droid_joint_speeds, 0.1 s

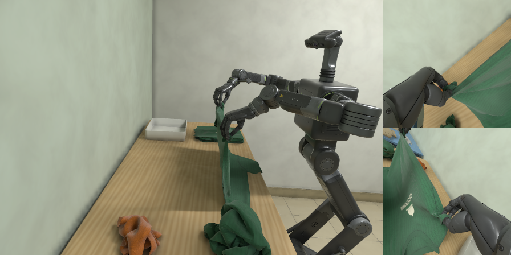R joints 86 78 -75 114 97 -51 -5, 453 -278 324, 16 13 -98, 75 63 21, 0, tips 18 46 122, 24 60 125, 4 61 126, -13 54 122, -28 56 109. L joints 116 76 -108 127 61 -59 55, 453 292 324, 21 -2 -98, -97 8 -21, 0, tips 17 -46 121, 16 -59 125, 4 -58 125, -12 -52 122, -28 -54 110. Torso joints 361. Base. Camera 572 1376 678, 3 -96 -29, -100 -4 5

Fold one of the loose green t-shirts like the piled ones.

[0.00, 0.00, 0.00, 0.00, 0.00, 0.00, 0.00, 1.00, 0.000, 0.000, 0.000, 0.000, 0.000, 0.000, 0.000, 0.000, 0.000, 0.000, 0.000, 0.000, 0.000, 0.000, 0.000, 0.00, 0.00, 0.00, 0.00, 0.00, 0.00, 0.00, 1.00, 0.000, 0.000, 0.000, 0.000, 0.000, 0.000, 0.000, 0.000, 0.000, 0.000, 0.000, 0.000, 0.000, 0.000, 0.000, 0.000, 0.000, 0.000, 0.00]
